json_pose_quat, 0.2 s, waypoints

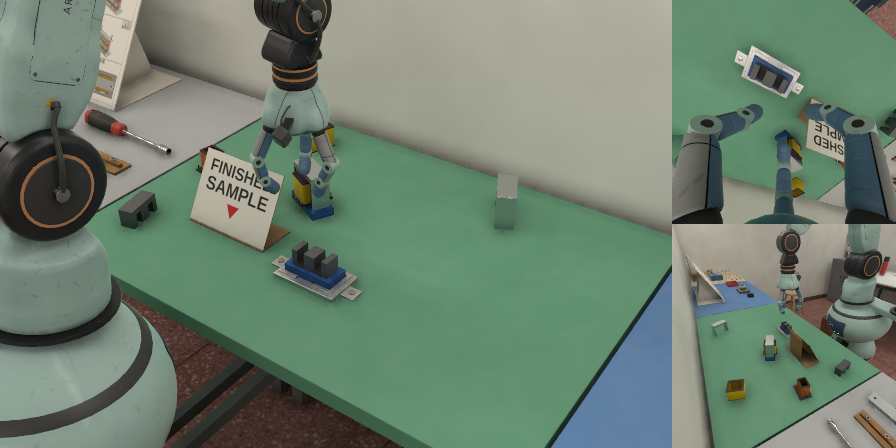R 338 -8 150, -1 2 -100, -10 99 2, 56, tips 0 -36 147, 32 18 147, -31 18 147. Base. Camera -324 -771 757, 57 60 -56, 71 -70 -2
{"arm": {"position": [0.338, -0.008, 0.150], "rotation": [0.006, 0.051, -0.999, -0.008], "gripper": 0.056, "thumb": [0.000, -0.036, 0.147], "index": [0.032, 0.018, 0.147], "middle": [-0.031, 0.018, 0.147]}, "base": [0.000, 0.000, 0.000]}

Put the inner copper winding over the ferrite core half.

{"arm": {"position": [0.362, 0.091, 0.152], "rotation": [0.005, 0.026, -1.000, -0.008], "index": [0.031, 0.018, 0.147], "middle": [-0.032, 0.018, 0.146]}}
